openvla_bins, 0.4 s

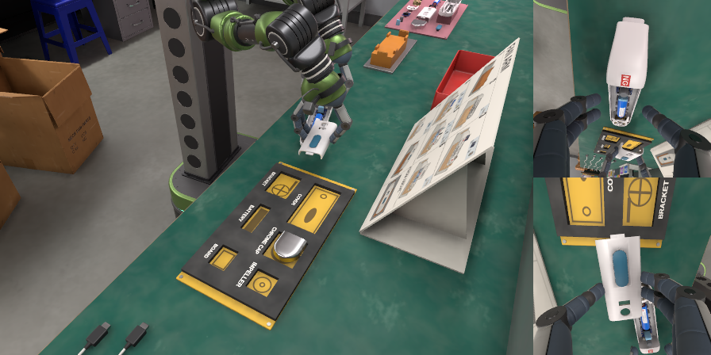R 117 -95 899, 2 71 70, -92 -26 30, 44, tips 0 -30 144, 12 31 146, -12 31 146. L 143 -206 1040, -18 93 31, 95 25 -19, 56, tips 0 36 145, 12 -37 146, -12 -37 147. Base. Camera 603, 0 -75 -66

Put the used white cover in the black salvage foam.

121 184 76 121 138 142 60 128 126 129 128 128 128 128 128 128 121 141 110 151 127 128 117 128 129 128 128 128 128 128 128 128 128 128 128
